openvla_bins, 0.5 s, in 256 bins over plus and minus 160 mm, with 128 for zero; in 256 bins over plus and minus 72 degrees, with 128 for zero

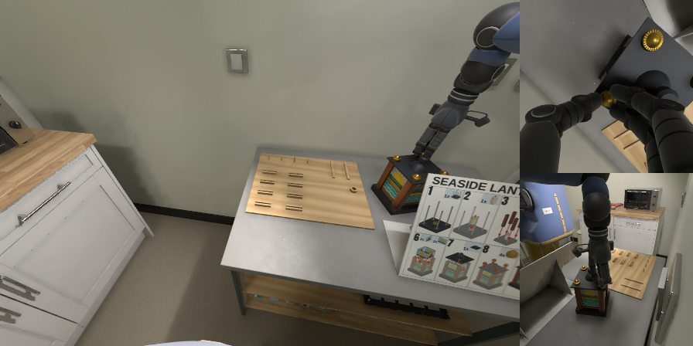R 572 -76 701, 0 73 68, -77 44 -46, 9, tips 0 -17 176, 15 14 177, -15 15 178. Base. Camera 612, -1 -74 -68

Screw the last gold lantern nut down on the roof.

129 130 127 128 194 188 0 128 128 128 128 129 129 128 128 128 128 128 128
